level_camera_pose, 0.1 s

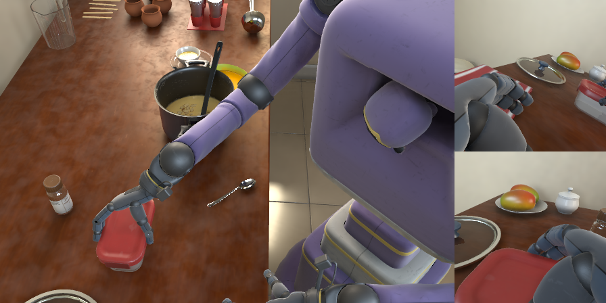R -220 785 491, -11 82 -56, -99 -7 9, 83, tips 20 -17 101, 26 92 106, 7 92 106. L 45 787 370, -58 47 66, 75 0 66, 83, tips 17 11 104, 26 -92 107, 7 -92 107. Camera 1597, 0 73 68, 100 0 0
R445696373489582444401493509083t500500500i500500500m500500500 L511697343442547566575500566083t500500500i500500500m500500500

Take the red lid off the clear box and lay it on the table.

R445697373489582444401493509079t497510503i500485502m500492502
